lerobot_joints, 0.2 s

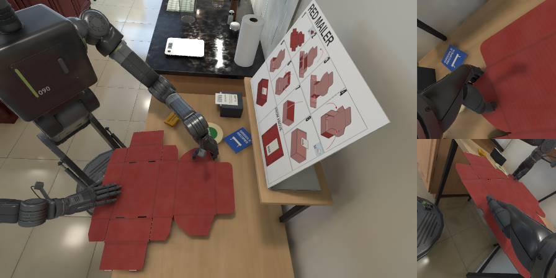R joints 0 52 -32 112 79 -45 -53, 304 -172 764, 6 17 -98, 31 93 18, 27, tips 55 104 74, 26 139 103, 5 153 103, -17 144 98, -39 120 89. L joints 41 18 -28 79 16 -101 66, 538 222 841, -23 -25 -94, -65 -68 34, 60, tips 15 -9 124, 21 -85 125, 4 -85 125, -12 -85 121, -28 -87 109. Torso joints 333. Base. Camera 780 -161 1647, -29 49 -82, 80 59 7
{"right_j1.pos": 0.1, "right_j2.pos": 51.8, "right_j3.pos": -31.7, "right_j4.pos": 111.5, "right_j5.pos": 78.8, "right_j6.pos": -44.6, "right_j7.pos": -53.2, "right_grip.pos": 28, "right_thumb_x.pos": 55.3, "right_thumb_y.pos": 104.1, "right_thumb_z.pos": 74.1, "right_index_x.pos": 26.4, "right_index_y.pos": 138.7, "right_index_z.pos": 102.7, "right_middle_x.pos": 4.6, "right_middle_y.pos": 153.1, "right_middle_z.pos": 102.7, "right_ring_x.pos": -17.2, "right_ring_y.pos": 144.5, "right_ring_z.pos": 97.9, "right_little_x.pos": -39.3, "right_little_y.pos": 120.3, "right_little_z.pos": 88.6, "left_j1.pos": 41.1, "left_j2.pos": 18.3, "left_j3.pos": -28.5, "left_j4.pos": 78.6, "left_j5.pos": 16.5, "left_j6.pos": -100.8, "left_j7.pos": 65.9, "left_grip.pos": 63, "left_thumb_x.pos": 15.1, "left_thumb_y.pos": -9.3, "left_thumb_z.pos": 124.4, "left_index_x.pos": 20.7, "left_index_y.pos": -84.6, "left_index_z.pos": 125.2, "left_middle_x.pos": 4.2, "left_middle_y.pos": -84.9, "left_middle_z.pos": 125.1, "left_ring_x.pos": -12.3, "left_ring_y.pos": -85.3, "left_ring_z.pos": 121.5, "left_little_x.pos": -27.6, "left_little_y.pos": -86.7, "left_little_z.pos": 109.3, "t1.pos": 333.0, "forward.pos": 0.0, "left.pos": 0.0, "turn_left.pos": 0.0}

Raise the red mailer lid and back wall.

{"right_j1.pos": 0.7, "right_j2.pos": 52.9, "right_j3.pos": -31.3, "right_j4.pos": 113.7, "right_j5.pos": 77.6, "right_j6.pos": -45.9, "right_j7.pos": -50.0, "right_grip.pos": 27, "right_thumb_x.pos": 55.4, "right_thumb_y.pos": 104.0, "right_thumb_z.pos": 74.1, "right_index_x.pos": 26.5, "right_index_y.pos": 143.5, "right_index_z.pos": 96.8, "right_middle_x.pos": 4.1, "right_middle_y.pos": 150.8, "right_middle_z.pos": 103.5, "right_ring_x.pos": -17.0, "right_ring_y.pos": 144.7, "right_ring_z.pos": 97.5, "right_little_x.pos": -39.7, "right_little_y.pos": 122.6, "right_little_z.pos": 85.2, "left_j1.pos": 40.3, "left_j2.pos": 18.2, "left_j3.pos": -28.6, "left_j4.pos": 80.2, "left_j5.pos": 16.3, "left_j6.pos": -101.7, "left_j7.pos": 66.6, "left_grip.pos": 62, "left_thumb_x.pos": 15.1, "left_thumb_y.pos": -9.1, "left_thumb_z.pos": 124.4, "left_index_x.pos": 21.5, "left_index_y.pos": -84.3, "left_index_z.pos": 125.2, "left_middle_x.pos": 4.2, "left_middle_y.pos": -85.4, "left_middle_z.pos": 125.0, "left_ring_x.pos": -12.4, "left_ring_y.pos": -85.1, "left_ring_z.pos": 121.4, "left_little_x.pos": -27.8, "left_little_y.pos": -86.9, "left_little_z.pos": 108.7, "t1.pos": 332.9, "forward.pos": 0.1, "left.pos": 0.0, "turn_left.pos": 0.0}
